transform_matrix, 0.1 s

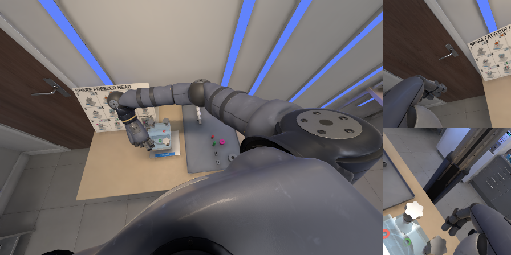R 405 41 218, 0 0 -100, -100 -3 0, 46, tips 15 16 125, 24 77 125, 6 77 125, -10 40 66, -22 39 59. L 414 448 536, 0 0 -100, -100 0 0, 96, tips 15 12 123, 21 -106 124, 4 -106 125, -13 -107 122, -28 -104 102. Base. Head -29 62. Camera 106 -31 791, 41 -22 -89, -48 -88 0
right matrix: 0.029 -1.000 -0.002 0.405 -1.000 -0.029 -0.002 0.041 0.002 0.002 -1.000 0.218; gripper: 0.046; thumb: 0.015 0.016 0.125; index: 0.024 0.077 0.125; middle: 0.006 0.077 0.125; ring: -0.010 0.040 0.066; little: -0.022 0.039 0.059
left matrix: 0.000 -1.000 0.000 0.414 -1.000 0.000 0.000 0.448 0.000 0.000 -1.000 0.536; gripper: 0.096; thumb: 0.015 0.012 0.123; index: 0.021 -0.106 0.124; middle: 0.004 -0.106 0.125; ring: -0.013 -0.107 0.122; little: -0.028 -0.104 0.102
base: 0.000 0.000 0.000
head: -0.503 1.089

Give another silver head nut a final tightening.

right matrix: 0.038 -0.999 0.002 0.403 -0.999 -0.038 0.005 0.042 -0.005 -0.002 -1.000 0.206; gripper: 0.043; thumb: 0.015 0.019 0.124; index: 0.024 0.074 0.125; middle: 0.006 0.074 0.125; little: -0.021 0.039 0.058
left matrix: 0.000 -1.000 0.000 0.414 -1.000 0.000 0.000 0.449 0.000 0.000 -1.000 0.536
head: -0.502 1.088
